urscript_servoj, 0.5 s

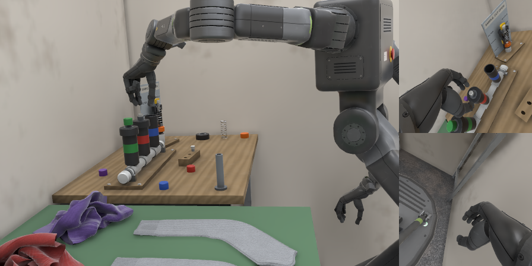R joints -41 14 -6 74 32 6 -17, 59 -280 477, 0 0 -100, 100 0 0, 40, tips 15 20 124, 21 74 126, 4 75 125, -12 75 122, -28 77 109. L joints 104 61 -104 99 74 -53 36, 545 301 1014, 2 0 -100, -99 16 -2, 38, tips 15 -21 124, 24 -74 126, 7 -74 125, -10 -41 62, -22 -39 56. Torso joints 311. Base. Camera -281 1353 1180, 51 -84 -20, -86 -51 -6
servoj([-0.7116, 0.2406, -0.1047, 1.2953, 0.5589, 0.1123, -0.3013]) # right
rq_move(150) # right
set_thumb([0.015, 0.020, 0.124]) # right
set_index([0.021, 0.074, 0.126]) # right
set_middle([0.004, 0.075, 0.125]) # right
set_ring([-0.012, 0.075, 0.122]) # right
set_little([-0.028, 0.077, 0.109]) # right
servoj([1.8147, 1.0638, -1.8143, 1.7236, 1.2984, -0.9298, 0.6229]) # left
rq_move(154) # left
set_thumb([0.015, -0.021, 0.124]) # left
set_index([0.024, -0.074, 0.126]) # left
set_middle([0.007, -0.074, 0.125]) # left
set_ring([-0.010, -0.041, 0.062]) # left
set_little([-0.022, -0.039, 0.056]) # left
set_torso([0.311])
set_base([0.000, 0.000, 0.0000])

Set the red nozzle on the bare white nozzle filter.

servoj([-0.7104, 0.2410, -0.1051, 1.2939, 0.5592, 0.1117, -0.3009]) # right
rq_move(149) # right
set_index([0.021, 0.075, 0.126]) # right
servoj([1.7190, 1.2269, -1.9067, 2.0584, 0.9908, -0.8868, 0.9100]) # left
rq_move(150) # left
set_thumb([0.015, -0.020, 0.125]) # left
set_index([0.024, -0.074, 0.125]) # left
set_middle([0.006, -0.073, 0.126]) # left
set_ring([-0.010, -0.041, 0.065]) # left
set_little([-0.021, -0.039, 0.059]) # left
